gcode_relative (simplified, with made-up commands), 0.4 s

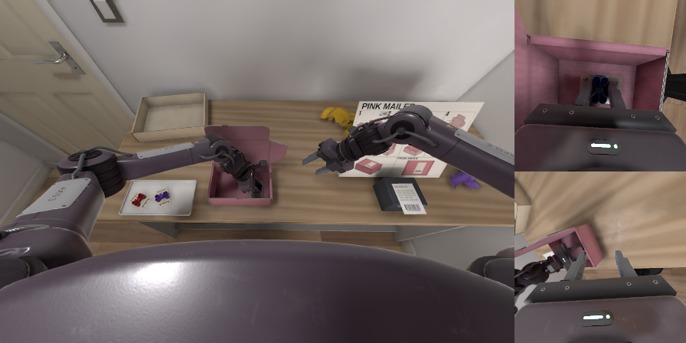R 447 -192 1022, 13 50 -86, -31 -80 -51, 55. L 441 -1 867, -1 -40 -91, -100 1 0, 30. Base. Head 0 60. Camera 123 -2 1553, 50 0 -87, 0 -100 0

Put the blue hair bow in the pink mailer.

T2 G91 G1 X0.0 Y0.0 Z0.0 A0.0 B0.0 C0.0 S53.0
